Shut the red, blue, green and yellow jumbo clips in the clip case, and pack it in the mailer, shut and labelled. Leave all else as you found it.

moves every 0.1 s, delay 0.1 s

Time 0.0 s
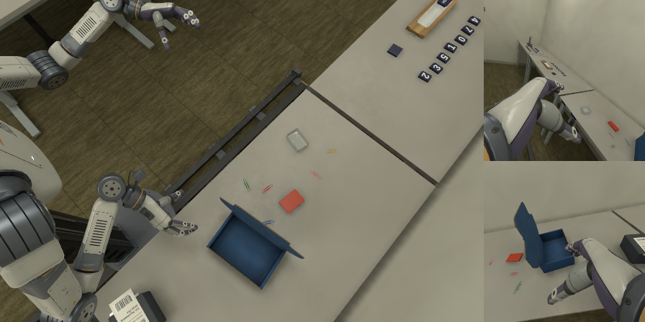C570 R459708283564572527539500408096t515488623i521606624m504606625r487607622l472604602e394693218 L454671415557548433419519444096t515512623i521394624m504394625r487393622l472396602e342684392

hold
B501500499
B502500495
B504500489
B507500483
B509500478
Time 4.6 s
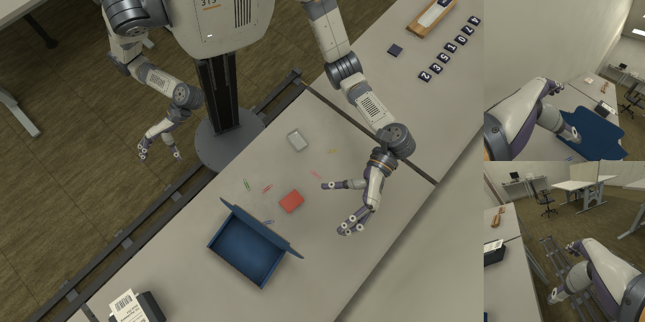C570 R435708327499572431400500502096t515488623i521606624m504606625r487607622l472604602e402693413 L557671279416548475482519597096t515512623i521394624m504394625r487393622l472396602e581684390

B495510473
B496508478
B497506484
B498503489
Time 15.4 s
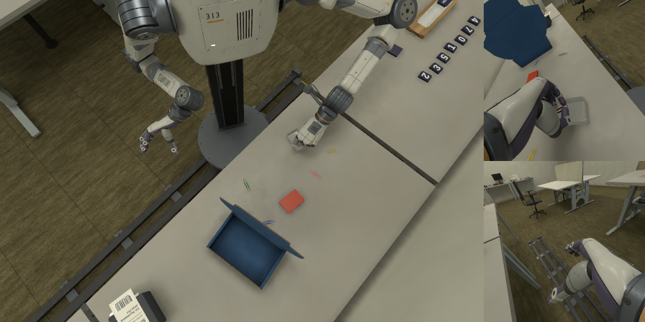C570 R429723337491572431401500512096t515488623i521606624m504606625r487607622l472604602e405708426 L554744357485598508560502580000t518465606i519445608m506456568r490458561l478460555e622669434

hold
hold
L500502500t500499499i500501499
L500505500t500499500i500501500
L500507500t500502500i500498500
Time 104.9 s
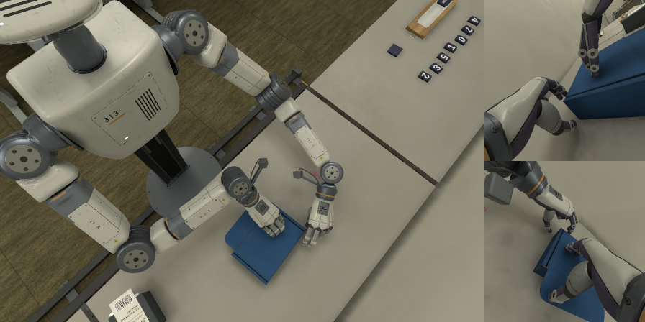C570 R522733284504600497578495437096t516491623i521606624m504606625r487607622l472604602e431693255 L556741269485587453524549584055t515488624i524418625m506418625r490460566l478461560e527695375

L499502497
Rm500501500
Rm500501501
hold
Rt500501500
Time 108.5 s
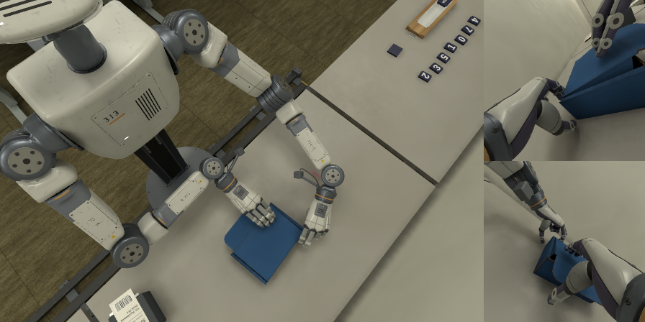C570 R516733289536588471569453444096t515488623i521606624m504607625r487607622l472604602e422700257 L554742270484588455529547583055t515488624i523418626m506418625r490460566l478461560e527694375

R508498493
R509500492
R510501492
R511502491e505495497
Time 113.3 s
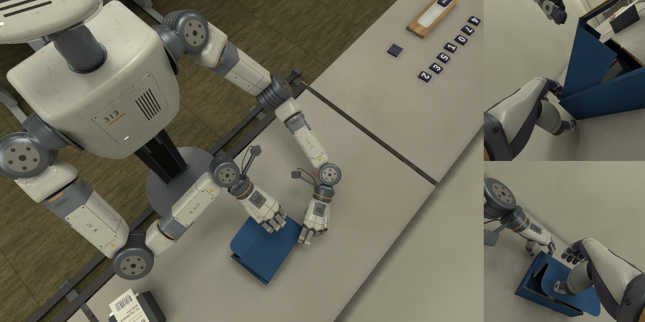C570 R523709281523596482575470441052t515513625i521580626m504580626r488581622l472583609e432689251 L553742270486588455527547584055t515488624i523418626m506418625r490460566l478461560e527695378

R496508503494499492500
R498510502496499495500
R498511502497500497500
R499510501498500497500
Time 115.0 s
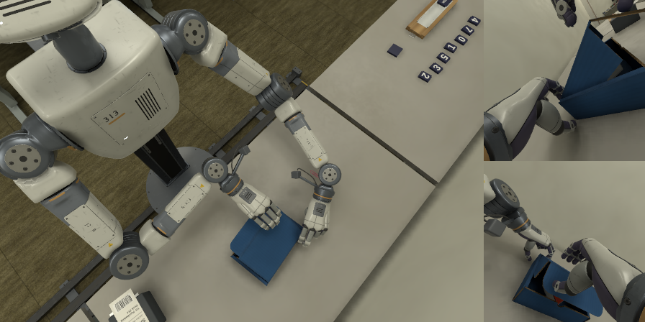C570 R521714283538588472570453446052t515513625i521580626m503580626r488581622l472583609e427692251 L553742270486588455526547584055t515488624i523418626m506418625r490460566l478461560e527695377

R503506498498499498500t499501499
R505509496
R506510494500500500500 Li501500500
R508510493502500502500
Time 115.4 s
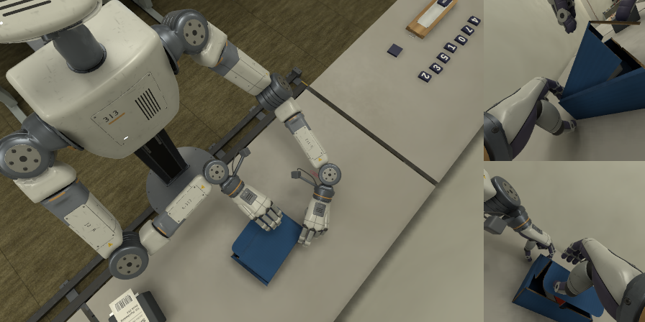C570 R523717281539587471570451448052t515513624i521580626m503580626r488581622l472583609e426693251 L553742270486588455526547584055t515488624i523418626m506418625r490460566l478461560e527695377

R509508493503500503500
R510507492505500506500e507494498
R511507492506500508500t500503501
R512507491507500509500t501503501 Li501500499
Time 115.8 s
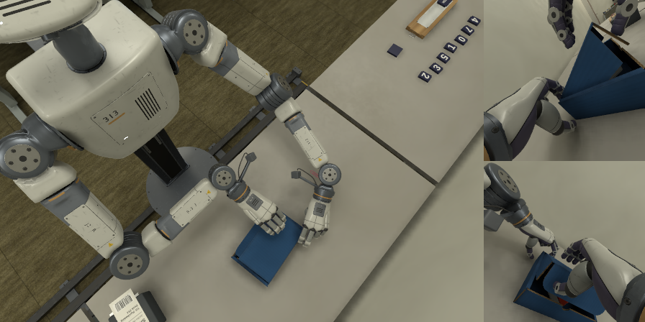C570 R526719279533591475573459445054t514511624i521580626m503580626r488581622l472583609e427692251 L553742270486588455526547584056t515488624i523418626m506418625r490460566l478461560e527695377

R510508492507500509500t501505501
R506508495t501507501
R502509498t502509500 Li501501500
R499510501t502510500
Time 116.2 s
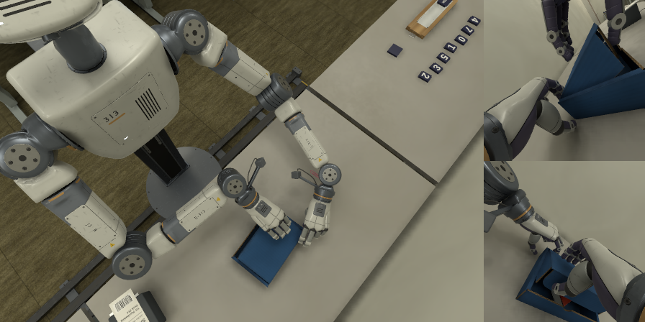C570 R528723278524596482576471442056t514508625i521580626m503580626r488581622l472583609e430690251 L554742270486588455526547584056t515488624i523417625m506418625r490460566l478461560e527695377

R499510501
R498510501499500499500t502510500 Li501502501
R497509501498500498500t502509499
R496509502498500497500
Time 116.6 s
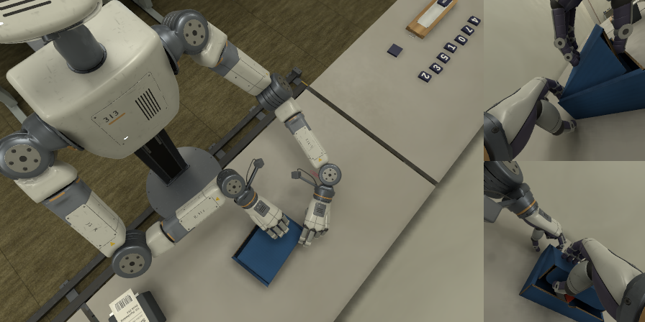C570 R527726278525595481576469443052t515513625i521580626m503581626r488581622l472583609e428692252 L554742270486588455526547584056t515488624i523417626m506418625r490460566l478461560e527695377

R496510503498500497500t501507499m501500500
R496509503498500497500 Li501503500
R497507502498500498500m501497500
hold
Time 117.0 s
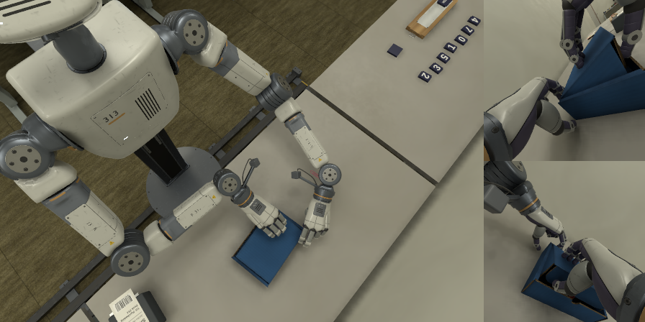C570 R526729279529593478575464444054t516514624i521582626m504583626r488581622l472583609e426694253 L554742270486588455526547584056t515488624i523418626m506418625r490460566l478461560e527695377

Rt500506499i500497499
Rt499506499m500495499
Rm500494499 Li502503500
Rt499506500i499497500
R499502501502500502500t499499501i499504501m500501500r500506500l501504501e502497498
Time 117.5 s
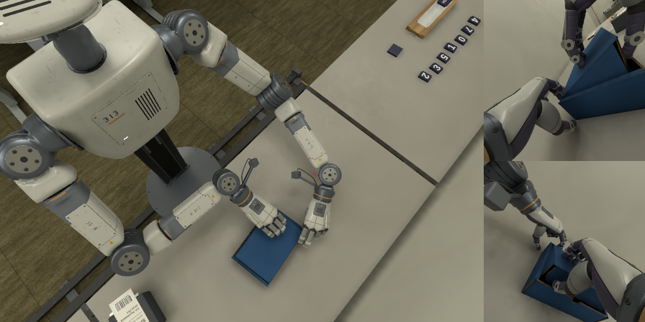C570 R526729279529593478575463444054t516513624i521581625m504583625r488581622l472583609e426694253 L554742270486588455526547584055t515488624i524418626m506418625r490460566l478461560e527695377

R499502501504500505500t499498501i499505501 Li501502499
R500501500507500509500t499498500i500505500m500502500
R500501499510500513500t499498499m500501500l500502500
R499501499511500514500t499500499 Li500501500
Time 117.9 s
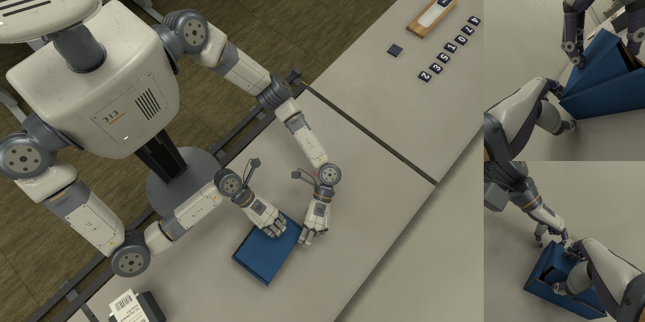C570 R525729280519597486578476442063t515508625i521587625m504586625r488587622l473587610e428692252 L554742270486588455526547584055t515488624i525419625m506418625r490460566l478461560e527695377

R498503500511500515500m500500501
R498505501511500514500t500499500i500499500
R499506501510500512500
R500506501507500509500 Li500500501
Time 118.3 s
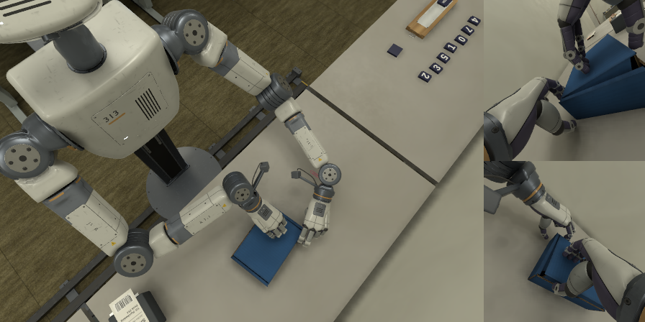C570 R524730280503600498580497440063t514509624i521587625m504588625r488587622l473589609e431691252 L553742270486588455526547584055t515488624i524419625m506418625r490460566l478461560e527695378

R500505501505500506500t501499500e506496500
R500504501503500504500 Li499500501
hold
Rm500497500 Li499500500
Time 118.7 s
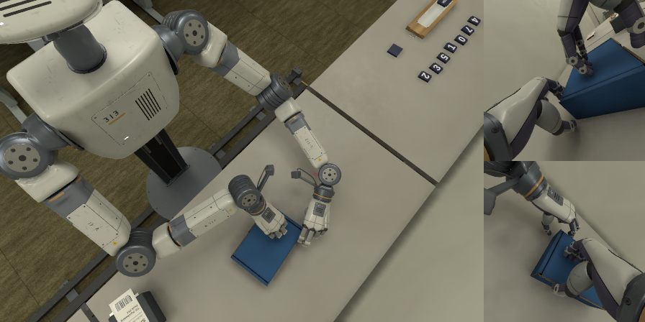C570 R524732280495600504580506440064t515508624i521586625m504588625r488587622l473589609e433689253 L553742270486588455526547584055t515488624i524419626m506418625r490460566l478461560e527695378

hold
hold
R499495501t500513500i500488500m500488500r500488500l500490500 L503494502
R497489500 L505487503
R489485496498500498500t500512500i500488500m500488500r500488500l500492499 L507480506
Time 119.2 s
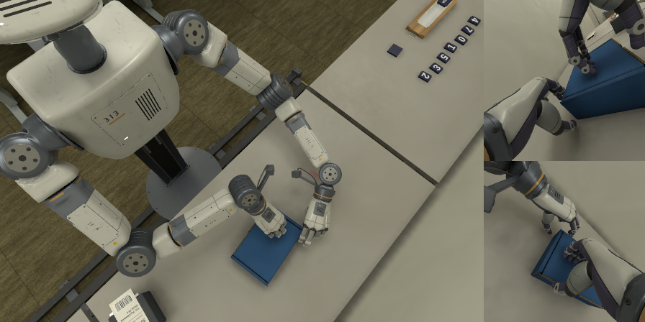C570 R523731281494600504580507440050t515514624i521579625m504580625r488580622l473581610e433689253 L554741270486588455526547584055t515488624i523419626m506418625r490460566l478461560e527695378

R478487491496501495500t500510500i500490500m500489500r500493500l500492499 L506476510501500499500
R463493486493502493500i500495500m500495500r500494500l500491500 L499471520505500498500
R452498483491502491500t500502500i500496500m500496500r500495500l500495500e454506477 L490468530510500497500
R447502482490502490500m500499500l500497500 L483468538513501496500e515474544
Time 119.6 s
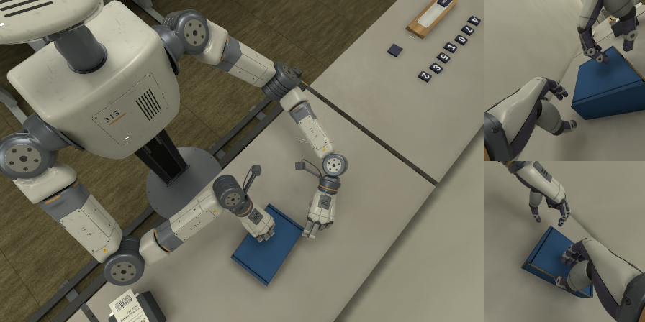C570 R513726276502600497579497439028t515526624i521569625m504569625r488570622l473571609e426690248 L555731276488590459527543586055t515488624i523419626m506418625r490460566l478461560e531690385

R447502481490503490500t500504499i500496499m500497499 L482469539513501496500
R448503482490503490500t500501500i500499500m500499500 L485476533511501497500
R449503481490503490500t500505499i500498500m500499500 L489482524508500498500
R449504481490502491500t500501500i501500500e443494488 L494491512
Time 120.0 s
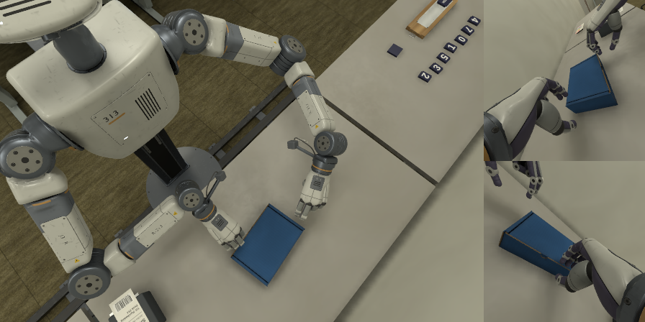C570 R490727267518597481574474438024t515528624i521566625m504567625r488568622l473569609e398692238 L548719292493597475530526592055t515488624i523419626m506418625r490460566l478461560e537678403

R448504480490502491500t500499500i500501500e442489490
R448503481490502490500e441487493
R448504481490503490500e441485497
R448504481490503490500e444481499 L500500500
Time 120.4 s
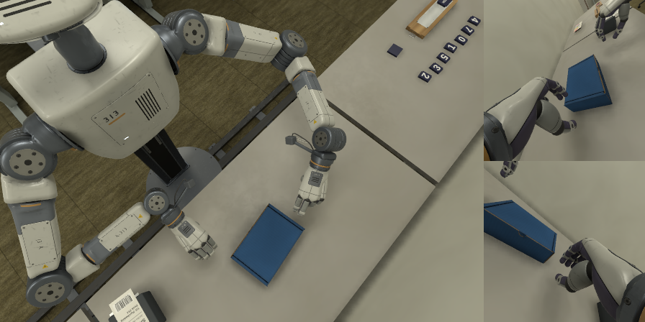C570 R472728259529591469568458440024t515527624i521566625m504567625r488568622l473569609e380689235 L547718293493597477530525592055t515488624i523419626m506418625r490460566l478461560e537677404

R448504481490503490500e446478501
R448503481490502490500e450475503
R449503480490502490500e456474504
R449504480490503490500e462474504
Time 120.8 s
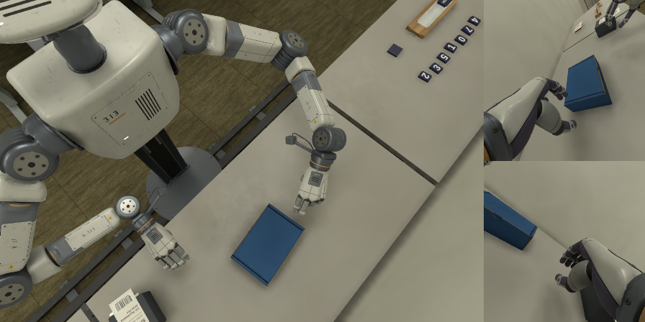C570 R451729251540581456559441445025t515527624i521567625m504567625r488568622l473569609e358680235 L547718293493597476530525592055t515488624i523419626m506418625r490460566l478461560e537677404

R450504481490503490500e469476505
R450504481490503490500e474478505
R449504480490503490500e478481505
R448504480490503490500e483484504
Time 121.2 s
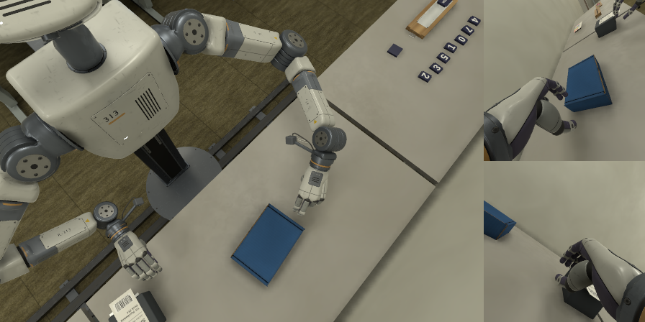C570 R431730242549567445547426452025t515527624i521567625m504567625r488568622l473569609e344670237 L547718293493597476530525592055t515488624i523419626m506418625r490460566l478461560e537677404

R449504480490502490500
R449504480490503490500
R452504481490503490500
R460503485492502492500
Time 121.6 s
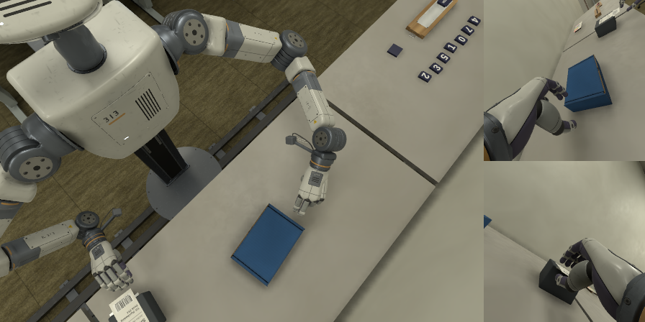C570 R410731233555551435534414461025t515527624i521567625m504567625r488568622l473569609e338664238 L547718293493597476530525592055t515488624i523419626m506418625r490460566l478461560e537677404

R471503489494502494500
R484501493
hold
hold
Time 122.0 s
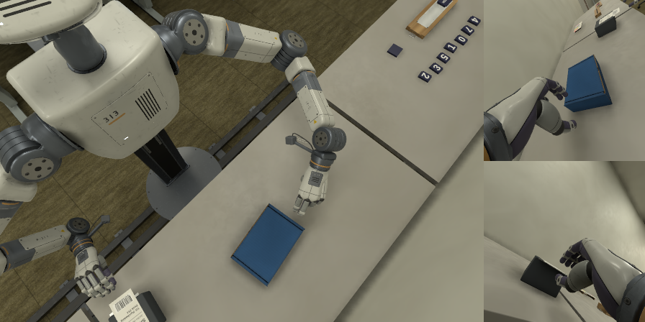C570 R400731229558542430527409467025t515527624i521567625m504567625r488568622l473569609e336664240 L547718293493597476530525592055t515488624i523419626m506418625r490460566l478461560e537677404

hold
Lt504498500i501496499m500499500
Lt530482498i501485499m500488502r500501505l501500501
Lt550459486i503459488m499463499r498493532l500500516
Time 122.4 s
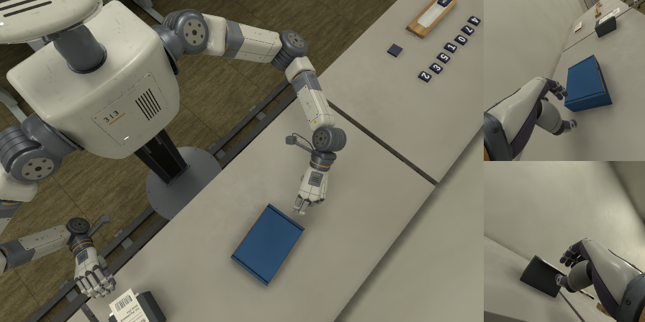C570 R400731229557543430527410467025t515527624i521567625m504567625r488568622l473569609e336664240 L547718293493597476530525592056t519487625i524416625m507417625r490460566l478461560e537677404

Lt547439468i502453481m498443486r494453553l493478540
Lt517432456i502460475m498451480r490408532l481436535
Lt486445461i501480484r493412500l480424509
Lt482470479i500491491m499489491r500449482l488444485
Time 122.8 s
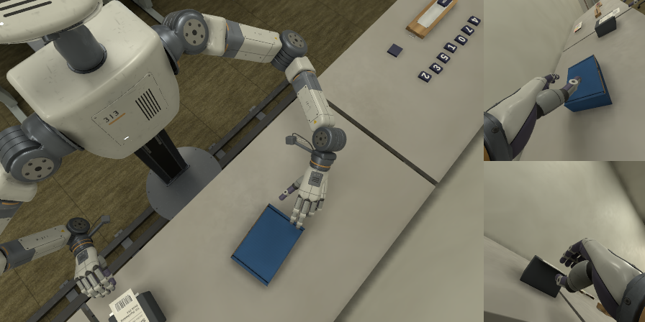C570 R400731229557543430527410467025t515527624i521567625m504567625r488568622l473569609e336664240 L547718293493597477530525592041t572415587i526363604m505357611r481391620l466418605e537677404

Lt489490494i500496495m500493493r502485489l498479488
Lt496497499m500494494r501491491l501493494
R502501497t500501500r500497500l500498500 Ll501496496
R506502492t500505499i500497499m500499499 Lt499500501i500499500r500495495
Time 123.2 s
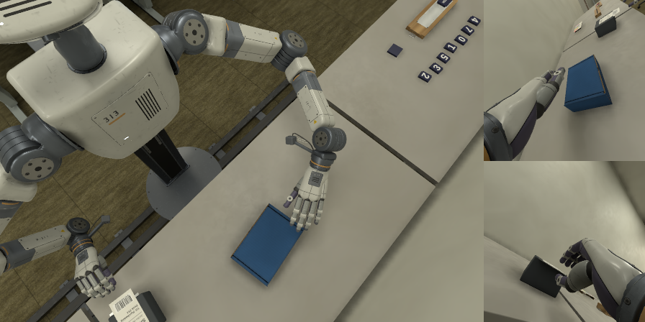C570 R400731229557543430527410467025t515527624i521567625m504567625r488567622l473569609e336664240 L547718293493597476530525592029t556396574i527357597m504347602r482358600l460380588e537677404

R511502487t500500501i501500500m500500501l500498500 Lt500500501
R513502484t500503500i500498500m500499500
R513503484t500506499i500497500m500498500
R511502486t500501500i500501500m500499500
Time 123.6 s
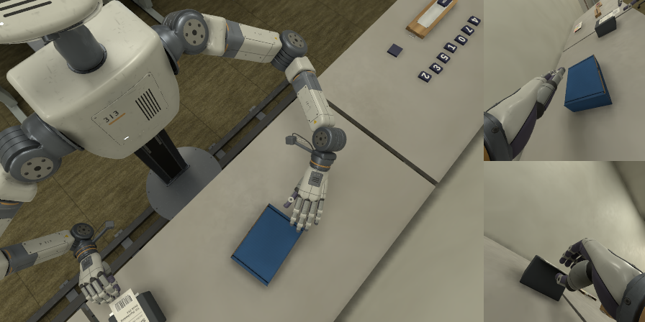C570 R405732224557543430527410467021t515530624i521565625m504566625r488565622l473567609e337664239 L547718293493597476530525592030t556396574i527356597m504346602r482355597l460378585e537677404

R508501490t500504500i500499500m500498500 Li500500499
R506501493t500497501i500500501m500499500
R504501495 Li500500499
hold
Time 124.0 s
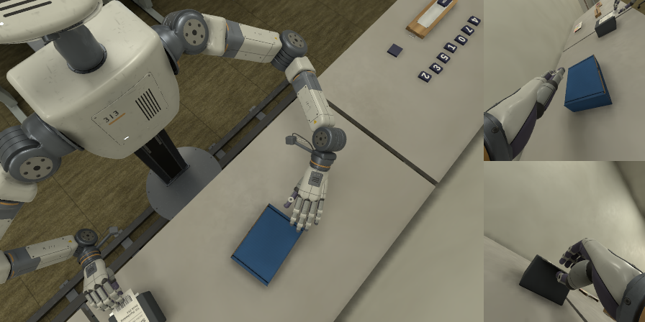C570 R408732220557543430527410467017t515532624i521564626m504564625r488565622l473567609e338665238 L547718293493597476530525592030t556396574i527357596m504346602r482355597l460377585e537677404

Li500500501
hold
hold
hold
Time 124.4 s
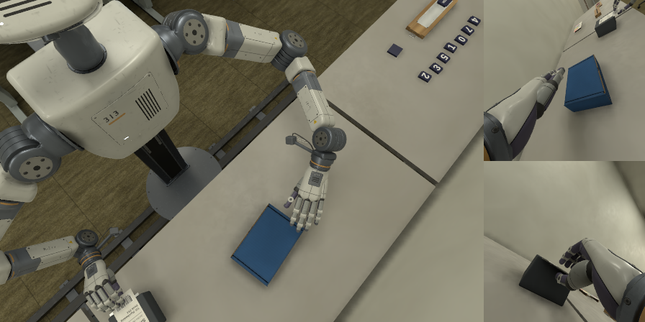C570 R408732219557543430527410467019t515530624i521564626m504564625r488565622l473567609e339665238 L547718293493597476530525592030t556396574i527356597m504346602r482355597l460377585e537677404

hold
Li500500499
hold
Li500500499
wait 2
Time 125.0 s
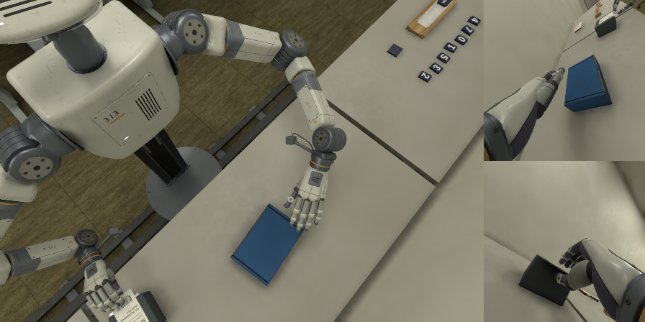C570 R408732219557543430527410467019t515530624i521564626m504564625r488565622l473567609e339665238 L547718293493597476530525592030t556396574i527357596m504346602r482355597l460377585e537677404

Rt500505500i500493499m500495500r500494500l500495500
hold
Rt500505500i500494500m500495500r500494500l500495500
Rt500504500i500496500m500495500r500494500l500495500
Rt500504500i500495500m500495500r500494500l500495500
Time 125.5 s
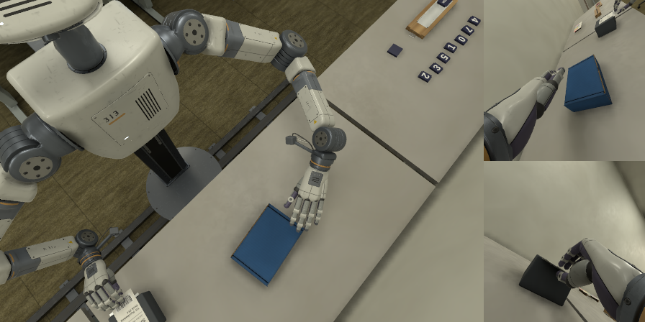C570 R408732219557543430527410467006t515536624i521556626m504558625r488557622l472560609e339665238 L547718293493597476530525592030t556396574i527357596m504346602r482355597l460377585e537677404

Rt500505500i500495500m500495500r500494500l500495500
Rt500505500i500496500m500495500l500495500
Rt500501500i500498500m500499500r500496499l500494500
R500500500t500505498i500497498m500499499r500496499l500495500
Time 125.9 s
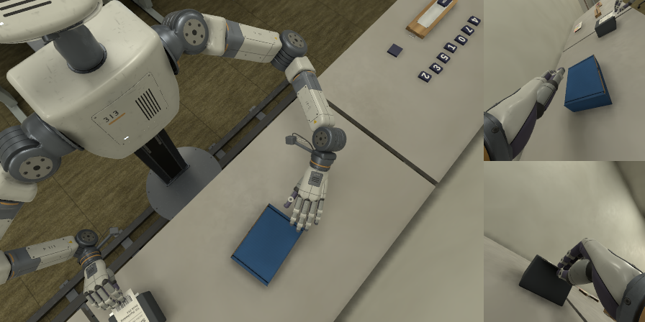C570 R408732219557543430527410467000t515538625i521553626m504553626r487552622l472554609e339665238 L547718293493597476530525592030t556396574i527357596m504346602r482355597l460377585e537677404

Rt501510496i500495497r500498499
Rt501513495i499494497m500498498
Rt501511496m500497498r501498499
Ri499493498l501499500
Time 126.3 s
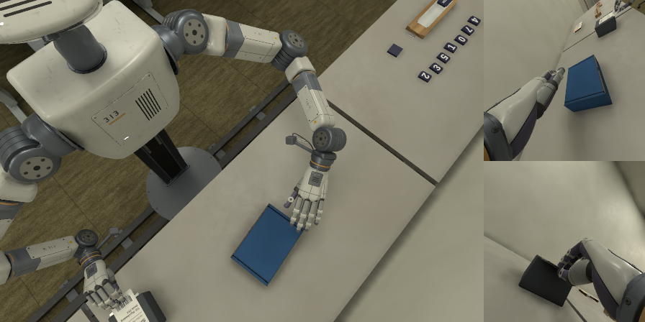C570 R408732219557543430527409467000t515540624i521553625m504554625r487551622l472550609e339665238 L547718293493597476530525592030t556396574i527357596m504346602r482355597l460377585e537677404

hold
hold
R500497500 L500519500
R500492500 L500535500
R500487500 L499531500
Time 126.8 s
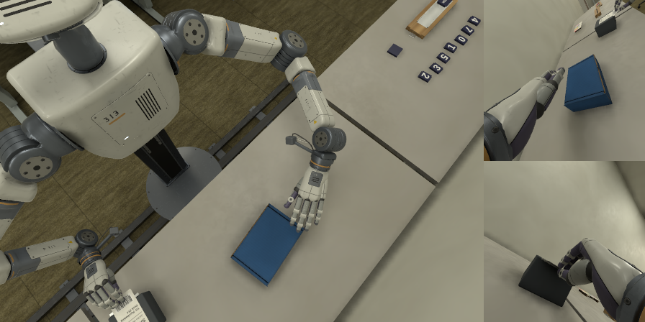C570 R408732219557543430527409467000t515540624i521553626m504553625r488551622l473550609e338664238 L548720293493597476530525592030t556396574i527357596m504346602r482355597l460377585e536678404

R499483501
R498479502
R497475503
R498471503
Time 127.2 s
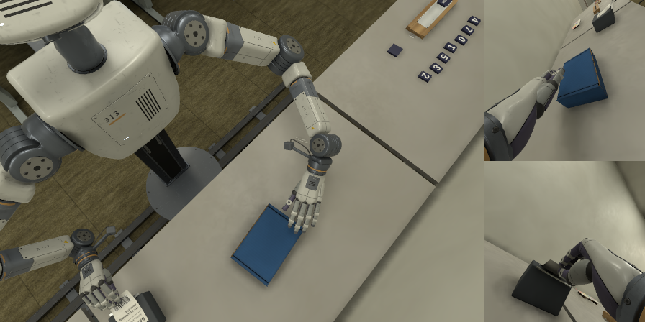C570 R408724220557543430527410467000t515541623i521552625m504553624r488549621l473550609e335657238 L547728293492597476530525592030t556396574i527357596m504346602r482355597l460377585e535681403

R500469504
R505471506499499499500
R513477509
R528486513500498500500 L500500500
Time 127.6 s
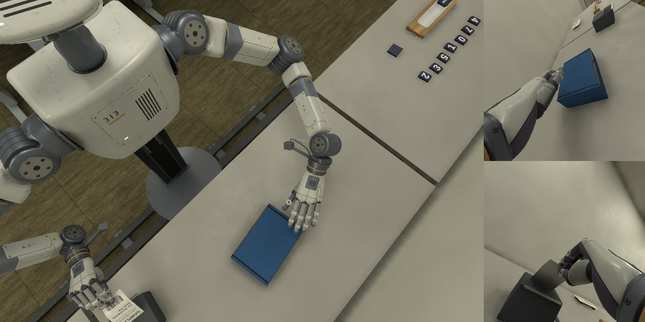C570 R408714221557543430527410467000t515541623i521552625m504553624r488549621l473550609e333650238 L547728293493597476530525592030t556396574i527357596m504346602r482355597l460377585e535681403

R541493515500497500500
R549498517500496500500e516528495
R551500518500496500500e521532494
R552501519500496500500
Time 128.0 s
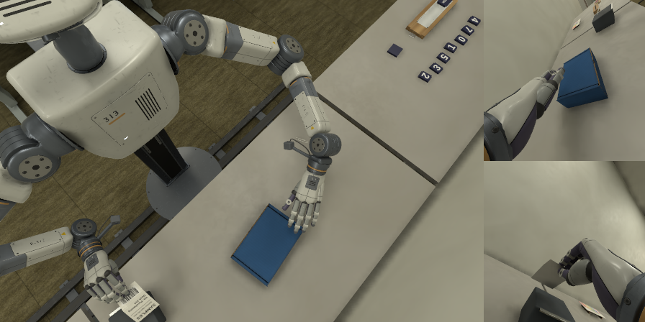C570 R422710227560542432528409468000t515541623i521552625m504553624r488549621l473550609e336655237 L547728293493597476530525592030t556396574i527357596m504346602r482355597l460377585e535681403

R551501519500496500500
R551500519500497500500
R550500519500497500500
R550501518500496500500e534532499
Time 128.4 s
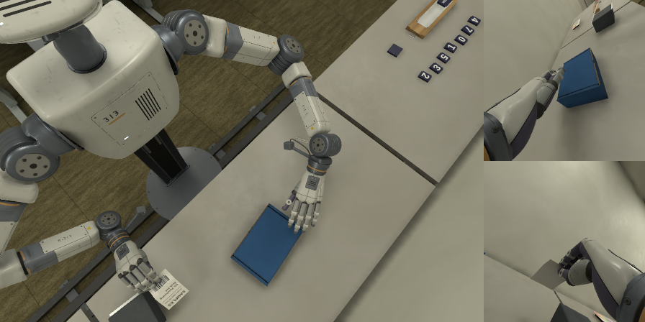C570 R446710236563542435530409470000t515541623i521552625m504553624r488549621l473550609e349673235 L547728293493597477530525592030t556396574i527357596m504346602r482355597l460377585e535681403

R550501518500496500500e536530500
R551500519500496500500t501508498i500493497m500498500e539529501
R550500519500496500500e539528504
R550500519500496500500e540525505
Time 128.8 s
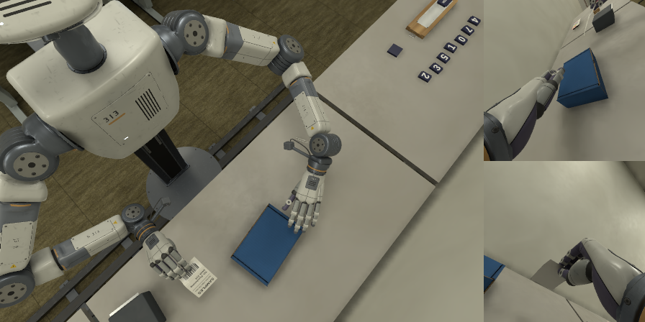C570 R464710243566542438531409471000t515541624i521552625m504553625r488549621l473550609e361683236 L547728293493597477530525592030t556396574i527357596m504346602r482355597l460377585e535681403

R550500518500497500500e542523507
R550500518501497500500e543520508
R551501518501496500500e544518510
R550501518500496500500e543515511
